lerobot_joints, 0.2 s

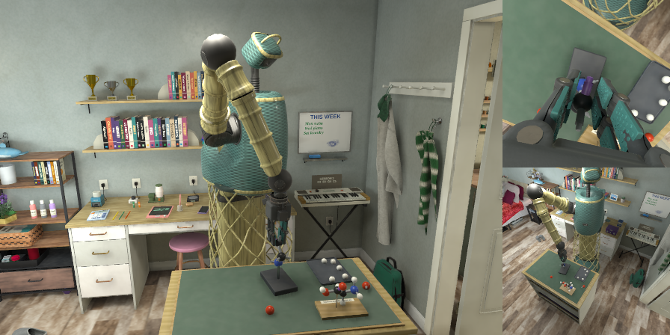R joints 133 16 15 127 120 25 67, 549 -181 191, -9 0 -100, 14 99 -1, 28. Torso joints 812. Camera 1572 -811 769, -86 44 -25, 46 89 -1
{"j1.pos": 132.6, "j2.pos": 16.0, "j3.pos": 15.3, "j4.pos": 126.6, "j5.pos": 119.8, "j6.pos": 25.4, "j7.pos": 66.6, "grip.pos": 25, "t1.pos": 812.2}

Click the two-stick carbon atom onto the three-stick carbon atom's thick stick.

{"j1.pos": 132.4, "j2.pos": 15.1, "j3.pos": 14.8, "j4.pos": 126.5, "j5.pos": 119.0, "j6.pos": 24.1, "j7.pos": 67.6, "grip.pos": 0, "t1.pos": 812.1}
